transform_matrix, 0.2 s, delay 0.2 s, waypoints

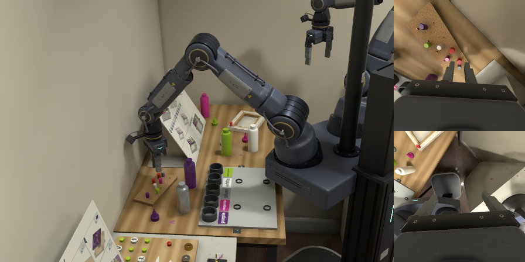R 302 -240 332, 0 0 -100, 0 -100 0, 110. L 439 476 64, -1 0 -100, 98 -20 -1, 23. Base. Camera -768 1168 951, 71 -52 -48, -61 -79 -6
right matrix: 1.000 -0.001 -0.002 0.302 -0.001 -1.000 -0.001 -0.240 -0.002 0.001 -1.000 0.332; gripper: 0.110
left matrix: 0.204 0.979 -0.005 0.439 0.979 -0.204 0.002 0.476 0.001 -0.006 -1.000 0.064; gripper: 0.023
base: 0.000 0.000 0.000

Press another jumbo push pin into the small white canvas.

right matrix: 1.000 -0.001 -0.001 0.302 -0.001 -1.000 -0.001 -0.240 -0.001 0.001 -1.000 0.332
left matrix: 0.207 0.978 -0.009 0.440 0.978 -0.208 0.000 0.474 -0.002 -0.009 -1.000 0.038
